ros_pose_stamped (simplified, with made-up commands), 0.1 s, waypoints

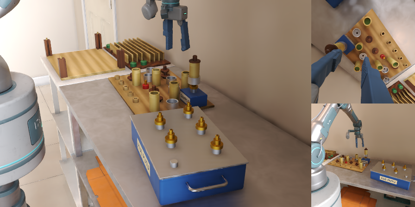R 637 197 217, 1 0 -100, -74 67 -1, 55. Base. Camera 456 -1042 572, 9 90 -43, 99 -10 -1
pose: {position: {x: 0.6372, y: 0.1968, z: 0.2166}, orientation: {x: -0.405, y: 0.914, z: -0.003, w: 0.002}}
gripper: {position: 0.0554}
base: {forward: 0.0000, left: 0.0000, turn_left: 0.000}

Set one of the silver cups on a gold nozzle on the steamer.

pose: {position: {x: 0.6392, y: 0.2415, z: 0.1752}, orientation: {x: -0.403, y: 0.915, z: 0.001, w: 0.003}}
base: {forward: 0.0002, left: 0.0002, turn_left: 0.000}
